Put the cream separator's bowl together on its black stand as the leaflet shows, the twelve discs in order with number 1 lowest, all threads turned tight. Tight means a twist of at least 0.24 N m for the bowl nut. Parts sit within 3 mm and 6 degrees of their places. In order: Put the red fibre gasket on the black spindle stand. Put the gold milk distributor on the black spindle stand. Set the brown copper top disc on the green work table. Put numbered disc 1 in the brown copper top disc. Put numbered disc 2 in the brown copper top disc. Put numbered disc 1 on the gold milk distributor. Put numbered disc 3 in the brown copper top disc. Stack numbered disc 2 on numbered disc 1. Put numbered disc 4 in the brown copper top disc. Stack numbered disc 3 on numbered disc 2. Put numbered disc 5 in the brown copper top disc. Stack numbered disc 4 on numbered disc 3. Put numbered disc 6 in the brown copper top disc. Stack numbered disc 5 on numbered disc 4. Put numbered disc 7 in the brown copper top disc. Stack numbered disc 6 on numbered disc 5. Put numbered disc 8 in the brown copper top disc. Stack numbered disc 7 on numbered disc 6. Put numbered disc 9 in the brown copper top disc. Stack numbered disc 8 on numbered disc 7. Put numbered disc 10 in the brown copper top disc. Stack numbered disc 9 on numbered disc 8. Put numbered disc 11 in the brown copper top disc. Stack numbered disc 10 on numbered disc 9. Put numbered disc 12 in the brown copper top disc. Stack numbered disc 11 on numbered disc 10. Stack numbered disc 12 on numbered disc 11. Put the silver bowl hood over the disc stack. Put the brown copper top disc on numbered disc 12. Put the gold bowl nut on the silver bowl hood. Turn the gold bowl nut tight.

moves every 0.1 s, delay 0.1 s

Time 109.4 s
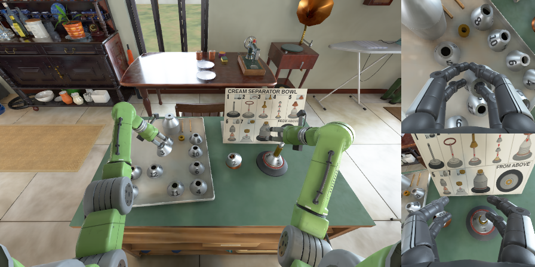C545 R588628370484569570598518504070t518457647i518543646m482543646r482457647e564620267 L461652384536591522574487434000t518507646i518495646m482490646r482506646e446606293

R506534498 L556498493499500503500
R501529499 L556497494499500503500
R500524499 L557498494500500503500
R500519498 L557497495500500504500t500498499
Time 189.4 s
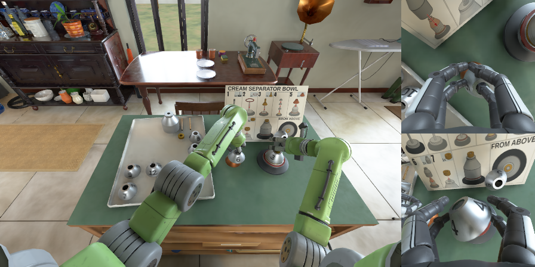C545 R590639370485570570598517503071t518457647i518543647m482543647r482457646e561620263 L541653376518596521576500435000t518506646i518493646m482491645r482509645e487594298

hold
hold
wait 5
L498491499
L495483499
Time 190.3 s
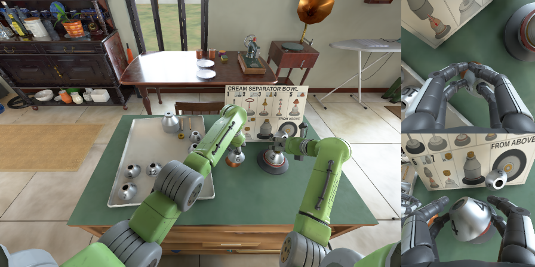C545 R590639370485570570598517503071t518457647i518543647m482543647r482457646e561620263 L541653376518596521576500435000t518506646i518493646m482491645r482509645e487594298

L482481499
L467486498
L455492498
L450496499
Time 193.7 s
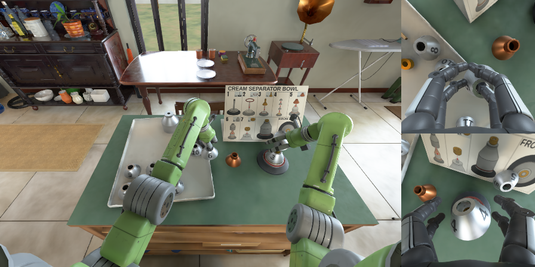C545 R589638370480588542592503539097t518443647i518556647m482556647r482443646e568609280 L508646376518596522576500435000t518506646i518493646m482491645r482509645e469598291

R498496500490486492500
R498497499491486492500
R497497499492487493500
R498497499492489494500
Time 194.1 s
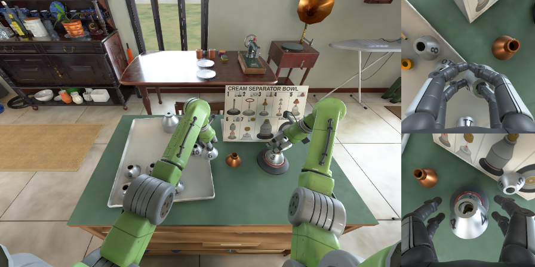C545 R588637369483595526582499557097t518443647i518556647m482556647r482443646e569603287 L508646376518596521576500435000t518506646i518493646m482491645r482509645e469598291

R498497499495494496500
hold
Le502509505
Le502509505
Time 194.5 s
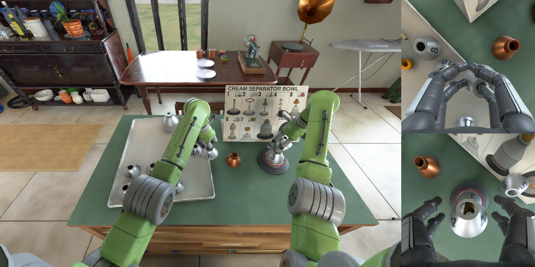C545 R588637369485597519578499563097t518443647i518556647m482556647r482443646e569600289 L508646376518596521576500435000t518506646i518493646m482491645r482509645e469599291

hold
hold
hold
R499499499t500507500i500495500m500495500r500506500
Rt500513500i500489500m500489500r500512500
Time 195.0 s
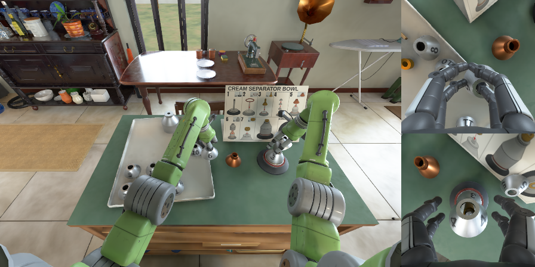C545 R588637369485597519578499563097t518443647i518556647m482556647r482443646e569600289 L508646376518596521576500435000t518506646i518493646m482491645r482509645e469600291

Rt500512500i500488500m500489500r500513500
Ri500495500m500496500r500506500
R499499499i500496500m500495500r500504500
Rt500492500m500496500r500504500
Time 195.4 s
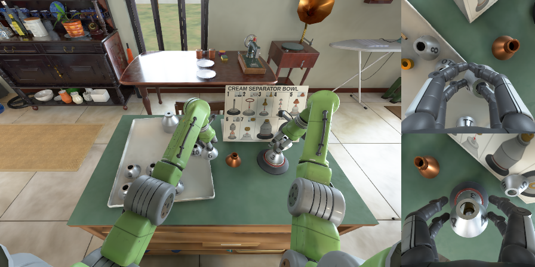C545 R588637369485597519578499563074t518456647i518546647m482547647r482454646e569600290 L508646376518596521576500435000t518506646i518493646m482491645r482509645e469600291

Rt500492500
Rm500497500
Ri500499500
hold
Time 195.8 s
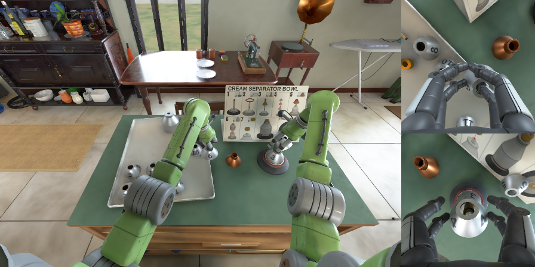C545 R588637369485597519578499563079t518449647i518543647m482546647r482455646e569600290 L508646376518596521576500435000t518506646i518493646m482491645r482509645e469600291

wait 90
R499494498501500501500
R499490498502500503500
R500491498504501505500
R500495498505501507500t500504500i500496500m500494500r500505500
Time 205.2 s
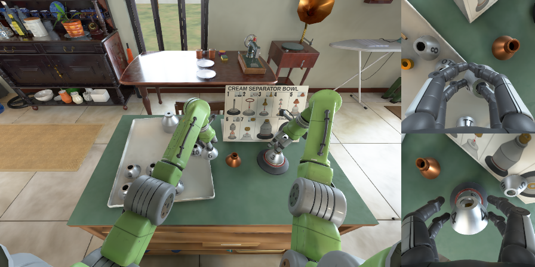C545 R588635369483596521578500563079t518449647i518543647m482545647r482457646e570600288 L508646376518596521576500435000t518506646i518493646m482491645r482509645e469600291

R500498498506501508500
R500498498507501509500t500507500i500501500m500500499r500499500
R500499498509502511500t500503500i500499500m500499500r500500501
R500498497510502514500t500504500i500502500m500502500r500497500
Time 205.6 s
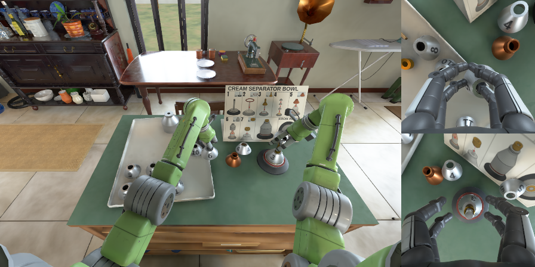C545 R588634369472591530579504561071t518454647i518541647m482541646r482459646e572602285 L508646376518596521576500435000t518506646i518493646m482491645r482509645e469600292

R500498497511502515500m500502500
R501498497511502515500
R501499497511503515500
R500498497511503516500
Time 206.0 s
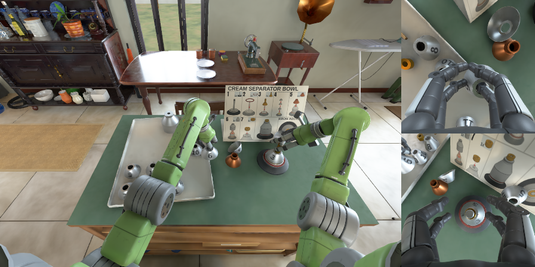C545 R588633369456578544579511560069t518457647i518542647m482543646r482457646e575606279 L508646376518596521576500435000t518506646i518493646m482491645r482509645e469600292

R500499497511502516500
R500500498511502515500
R500505498509502512500
R500510498507501508500
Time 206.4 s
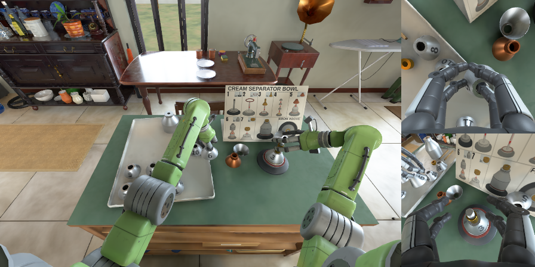C545 R588633369443560556578519559069t518457647i518542647m482543646r482457646e576611274 L508646376518596521576500435000t518506646i518493646m482491645r482509645e469600292

R500515498504501504500
R500516499
R500510499
R499503499500500500500
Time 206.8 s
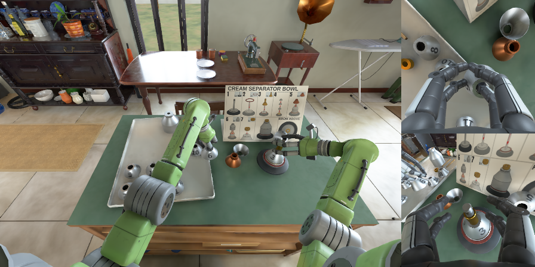C545 R589639369440554560578520560069t518457647i518542647m482543646r482457646e576614273 L508646376518596521576500435000t518506646i518493646m482491645r482509645e469600292

Re502504503 Le500504502
hold
hold
hold
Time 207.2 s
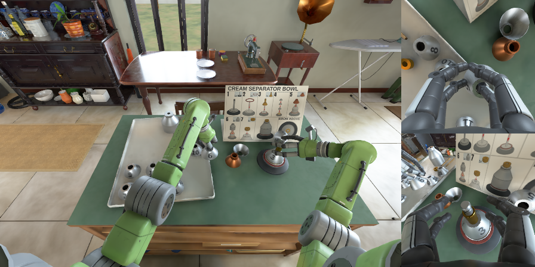C545 R589639369440554559578521560069t518457647i518542647m482543646r482457646e576615273 L508646376518596521576500435000t518506646i518493646m482491645r482509645e469601292

R499489499t500505500i500494500m500494500r500506500
R499478499t500511500i500489500m500489500r500511500
R499464499t500512500i500488500m500488500r500512500
R497457499t500512500i500488500m500488500r500512500
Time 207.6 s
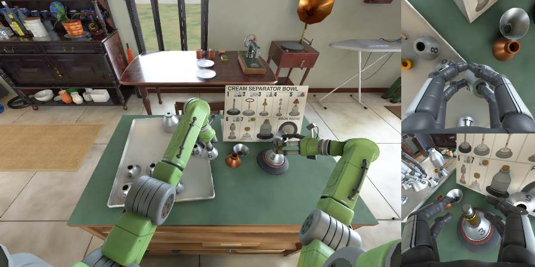C545 R589632369440554560578521559051t518466647i518534647m482534646r482466646e577612274 L508646376518596521576500435000t518506646i518493646m482491645r482509645e469601292

R492463501498505502500t500513500i500488500m500488500r500512500
R487478504496510504500t500513500i500487500m500488500r500512500
R484490506495514505500t500506500i500494500m500490500r500510500
R482496507494515506500t500505500i500494500m500495500r500505500
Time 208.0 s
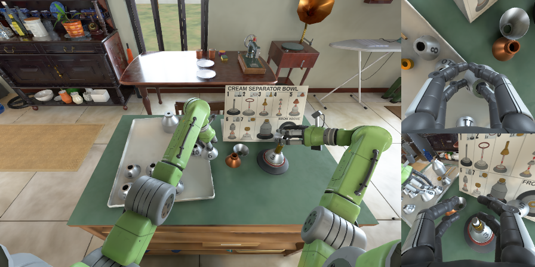C545 R586621371444554563582525551025t518480647i518521647m482522647r482478647e573609273 L508646376518596521576500435000t518506646i518493646m482491645r482509645e469601292

R482500506494516506500t500502499i500498499m500499499r500501499
R481500507494517506500t500506498i500492498m500495498r500506498
R481500507494517506500t500501500i500498500m500498500r500502500
R481500507494516506500m500499501
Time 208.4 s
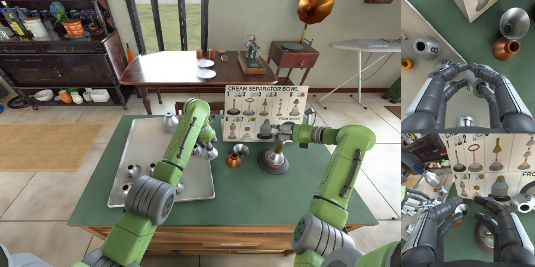C545 R579621374455556570589536528015t518485646i518516646m482517645r482484645e566612269 L508646376518596521576500435000t518506646i518493646m482491645r482509645e470601292

R482501507494516506500t500498501i500502501
R482501507495517506500
R483502506495517506500
R484506505494516506500
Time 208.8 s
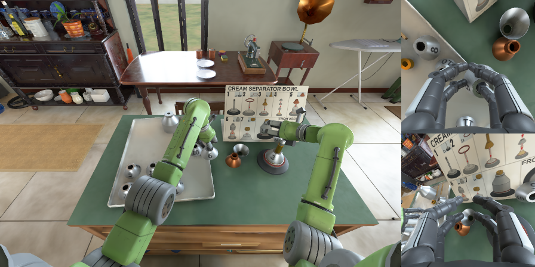C545 R572622378467558574589546503017t518483647i518517647m482517647r482483646e560613266 L508646376518596521576500435000t518506646i518493646m482491645r482509645e470601292

R485511505495514505500
R487516505496511503500
R490526503498506502500
R494534501
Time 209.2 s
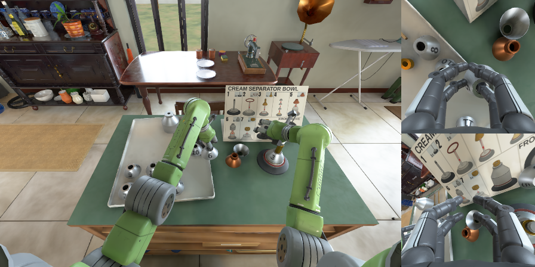C545 R568628380477562575585551484017t518483647i518517647m482517647r482483646e557614264 L509646376518596521576500435000t518506646i518493646m482491645r482509645e470601292

R497539499
R499538499
R500539499
R500537499
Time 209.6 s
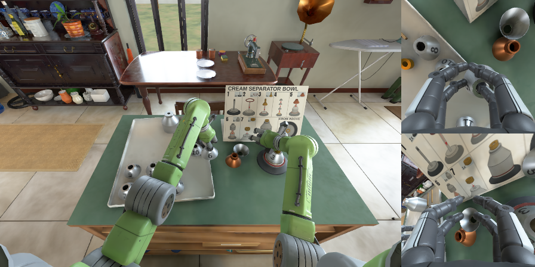C545 R566644381477562575584552484017t518483647i518517647m482517647r482483646e556620261 L508646376518596521576500435000t518506646i518493646m482491645r482509645e470601292

R500532499
R499524499
R499514498
hold
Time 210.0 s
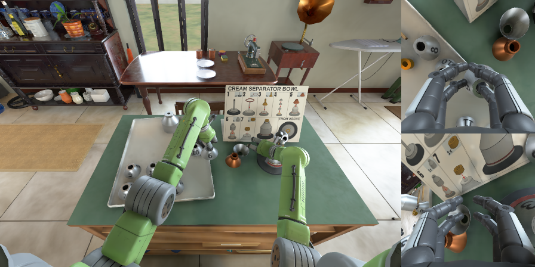C545 R567656381477562575584551484017t518483647i518517647m482517647r482483646e556623261 L508646376518596521576500435000t518506646i518493646m482491645r482509645e470601292

hold
hold
hold
R496504499
R493510499
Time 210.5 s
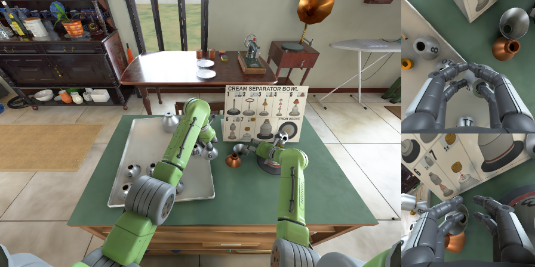C545 R567657381477561575584551484017t518483647i518517647m482517647r482483646e555623260 L508646376518596521576500435000t518506646i518493646m482491645r482509645e470601292

R491513499
R492511500
R494507500
hold
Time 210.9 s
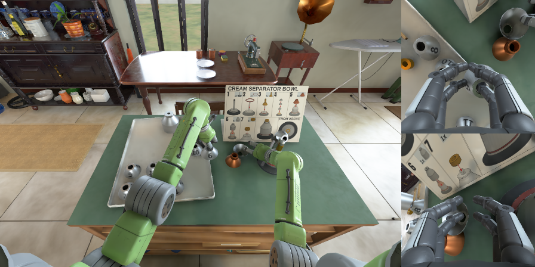C545 R564662381477562575584551484017t518483647i518517647m482517647r482483646e555625260 L508646376518596521576500435000t518506646i518493646m482491645r482509645e470601292

hold
hold
Rt500505500i500495500m500495500r500504500
hold
Rt500505500i500495500m500495500r500504500
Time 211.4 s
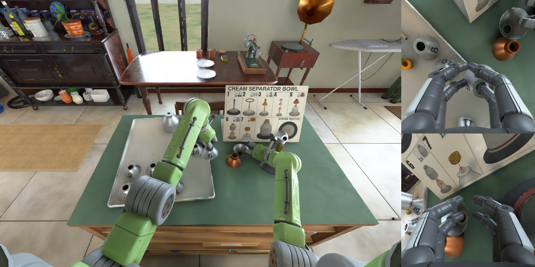C545 R563662381477561575584551484011t518487647i518514647m482514647r482486646e555625260 L508646376518596521576500435000t518506646i518493646m482491645r482509645e470601292

Rt500505500i500495500m500495500r500504500
Rt500505500i500495500m500495500r500504500
Rt500505500i500495500m500495500r500504500
Rt500505500i500494500m500495500r500505500
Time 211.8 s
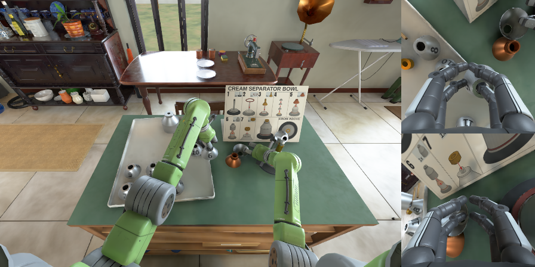C545 R563662381477561575584551484000t518493647i518508647m482509647r482490646e555625260 L508646376518596521576500435000t518506646i518493646m482491645r482509645e470601292

Rt500503500m500495500r500505500
Rr500505500
Rt500504498i500494497m500495498r500504498
Rt500505497i500493496m500494496r500505497
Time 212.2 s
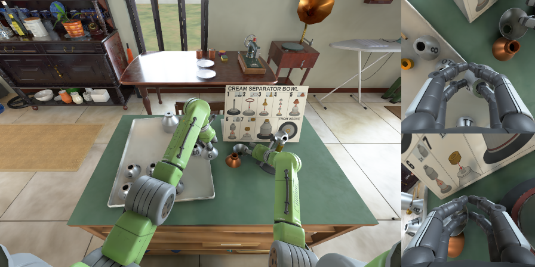C545 R563662381477561575584552484000t518494647i518507648m482507648r482492647e555625260 L508646376518596521576500435000t518506646i518493646m482491645r482509645e470601292

Rm500494497
Rt500504498i500494497
Rm500495498r500504498
hold
hold
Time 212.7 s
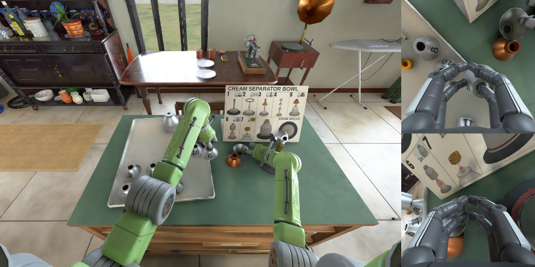C545 R563662381477561575584551484000t518494646i518507646m482506647r482492646e555625260 L508646376518596521576500435000t518506646i518493646m482491645r482509645e470601292

Rt500503498i500495497
hold
Ri500495498
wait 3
R499490499
R499481499t500503499
R500474499
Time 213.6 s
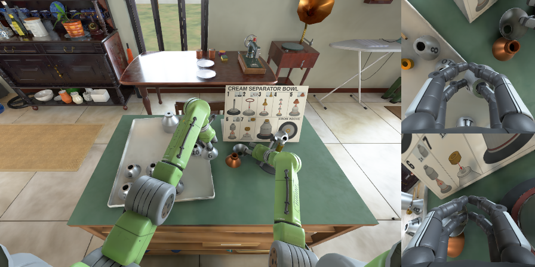C545 R563659381477561575584551484000t518494646i518507647m482506647r482492646e555624260 L508646376518596521576500435000t518506646i518493646m482491645r482509645e470601292

R500473498i500496498
R500472499500500498500
R500475499499499495500t500503498
R501479500497498490500
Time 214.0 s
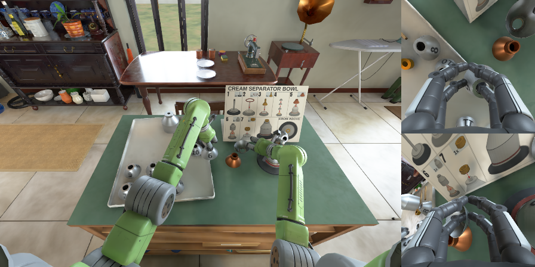C545 R564649381478562575585550484000t518494646i518507647m482506647r482492646e555621261 L508646376518596521576500435000t518506646i518493646m482491645r482509645e470601292

R501482500497497485500
R501482500497497483500t500502499
R502481499496497482500
R503481499496497482500
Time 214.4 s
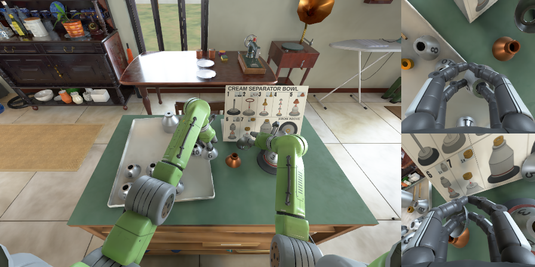C545 R565642381489569572594531485000t518494646i518507646m482506647r482492646e554617263 L508646376518596521576500435000t518506646i518493646m482491645r482509645e470601292

R503481499496496482500
R502482499496496482500
R501481499496497482500
R502483499496497482500
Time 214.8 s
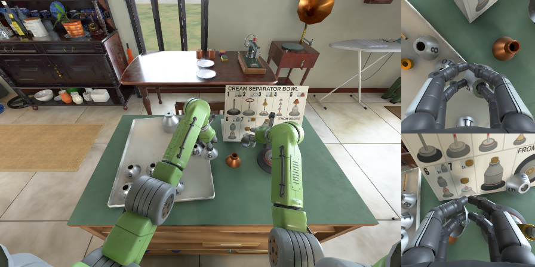C545 R567635381503574568599505490000t518494646i518507646m482506647r482492646e553614267 L508646376518596521576500435000t518506646i518493646m482491645r482509645e470601292

R502483499497497483500
R502485499498497486500
R501489499498498489500
R500494499
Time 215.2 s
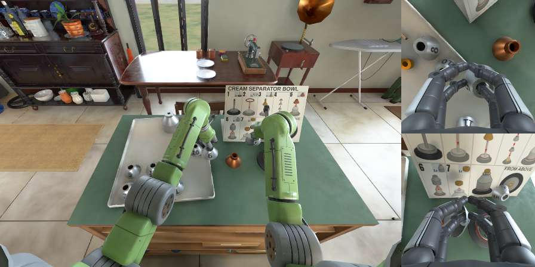C545 R568629381518574565598481494000t518494646i518507646m482506647r482492646e551612269 L509646376518596521576500435000t518506646i518493646m482491645r482509645e470601292

R500497499
R499499499500500500500
hold
hold
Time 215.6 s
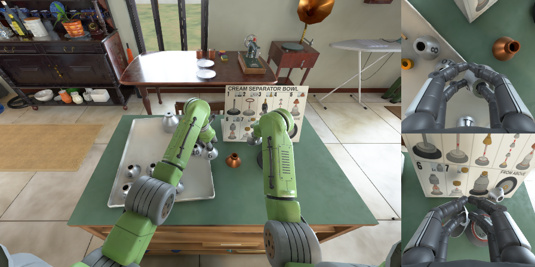C545 R568628381519574564598479495000t518494646i518507646m482506647r482492646e551611270 L508646376518596521576500435000t518506646i518493646m482491645r482509645e470601292

hold
hold
R499500498
hold
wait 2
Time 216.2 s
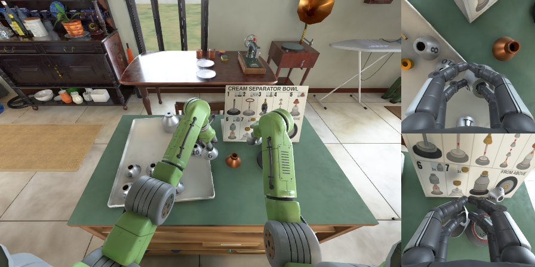C545 R568628381519574564598480495000t518494646i518507646m482506647r482492646e551612269 L509646376518596521576500435000t518506646i518493646m482491645r482509645e470601292

Rt500502499i500497498
hold
R499499497500499498500
R498500495499499494500
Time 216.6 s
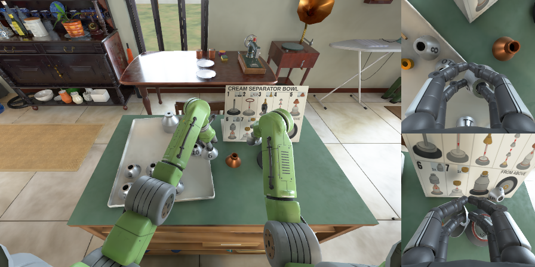C545 R568628381519574564598479495000t518494646i518507646m482506647r482492646e551612269 L509646376518596521576500435000t518506646i518493646m482491645r482509645e470601292

R496501491498498489500
R494502488497497485500
R493503485496497482500
R493503485496497481500
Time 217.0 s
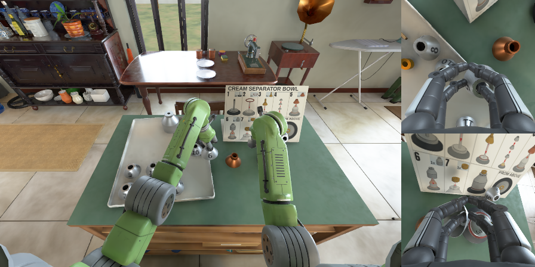C545 R567629376531572562592460500000t518494646i518507646m482506647r482492646e549614266 L509646376518596521576500435000t518506646i518493646m482491645r482509645e470601292

R493503485496496481500
R493504486496496482500
R493504486496497482500
R493505486497497482500
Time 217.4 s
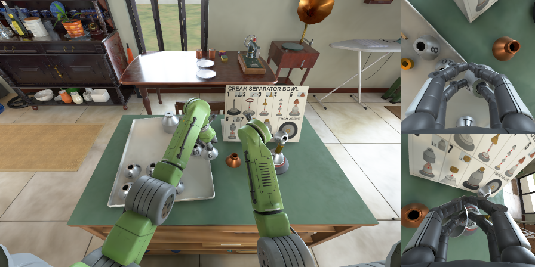C545 R564631371546565560578438507000t518494646i518507646m482506647r482492646e546617261 L509646376518596521576500435000t518506646i518493646m482491645r482509645e470601292

R493507486497497481500i500496499
R493508486496496481500
R492508486496496482500
R492509486496497482500
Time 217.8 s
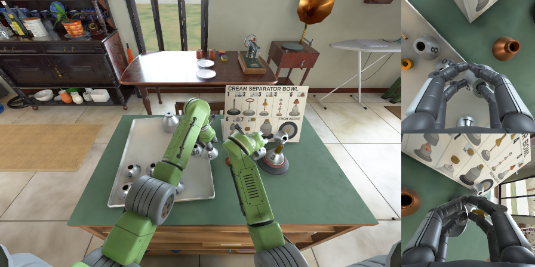C545 R562634366558555560559421515000t518494646i518507646m482506647r482492646e545620256 L509646376518596521576500435000t518506646i518493646m482491645r482509645e470601292

R492510486497497482500
R492512486497497481500
R492513486496496481500
R492514487496496482500
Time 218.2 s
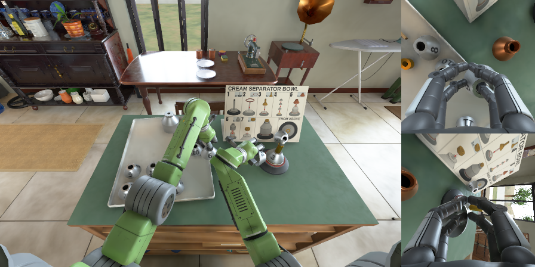C545 R559638361567542560538410520000t518494646i518507646m482506647r482492646e545624251 L509646376518596521576500435000t518506646i518493646m482491645r482509645e470601292

R491516487496497482500
R491516487497497482500
R491516488497496482500
R491518487496496481500
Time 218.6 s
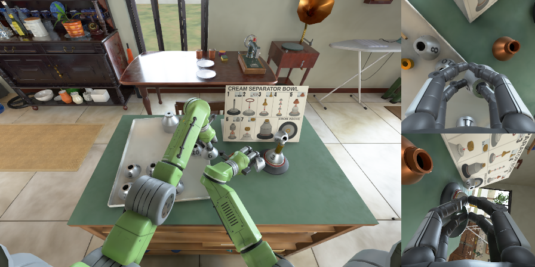C545 R556644356573528562513405527000t518494646i518507646m482506647r482492646e546627248 L509646376518596521576500435000t518506646i518493646m482491645r482509645e470601292

R492517488496497482500
R493514490497497483500
R495514492498498487500
R496516494
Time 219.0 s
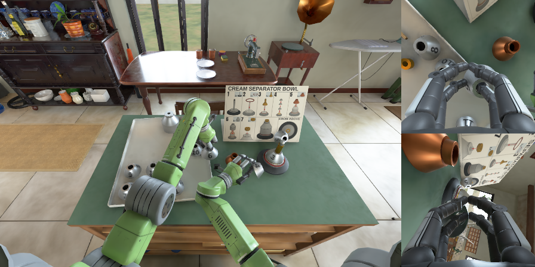C545 R553651352575511565486406532000t518494646i518507646m482506647r482492646e546630247 L509646377518596521576500435000t518506646i518493646m482491645r482509645e470601292

R498513497
R500507498
hold
hold
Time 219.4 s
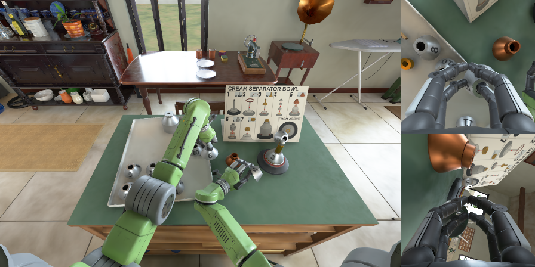C545 R552655351575511565485407532000t518494646i518507646m482506647r482492646e546631247 L509646376518596521576500435000t518506646i518493646m482491645r482509645e470601292

hold
R499499499
Re501504499
hold
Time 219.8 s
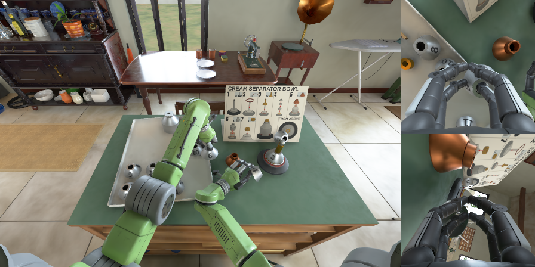C545 R552655351575511565485407533000t518494646i518507646m482506647r482492646e546631247 L509646377518596521576500435000t518506646i518493646m482491645r482509645e470601292

hold
hold
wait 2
R500498499
hold
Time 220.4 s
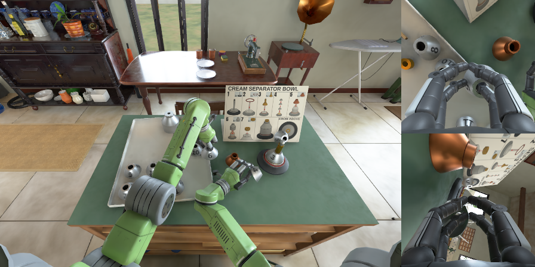C545 R552654351575511565485407533000t518494646i518507646m482506647r482492646e546632247 L509646377518596521576500435000t518506646i518493646m482491645r482509645e470601292

hold
hold
hold
R500503499
R500507499
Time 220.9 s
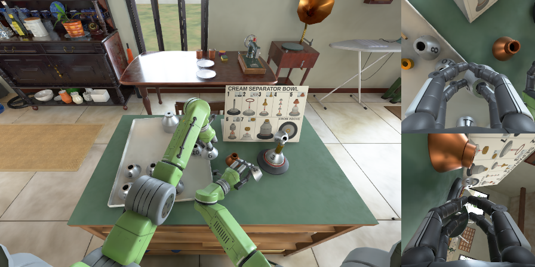C545 R552655351575511565485407533000t518494646i518507646m482506647r482492646e546632247 L509646377518596521576500435000t518506646i518493646m482491645r482509645e470601292

R500509499
R500509499
hold
hold
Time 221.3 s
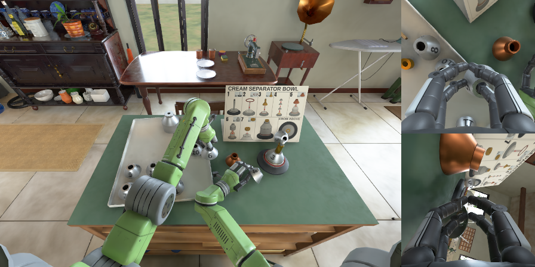C545 R553658351576511565485407533000t518494646i518507646m482506647r482492646e546632248 L509646377518596521576500435000t518506646i518493646m482491645r482509645e470601292

hold
Rt500501499i500498499m500497498r500504499
Rt500496500i500503500m500501499r500500499
Rt500491500i500509500m500507500r500495500
Rt500491500i500510500m500508500r500494500
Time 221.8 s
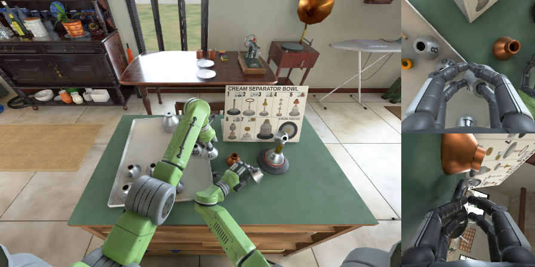C545 R553658351575511565485407533001t518491646i518508646m482507646r482492646e546632248 L509646377518596521576500435000t518506646i518493646m482491645r482509645e470601292

Rt500494501i500507501r500494501
hold
Rt500500501r500499500
Rt500502499i500497499m500496499r500504499
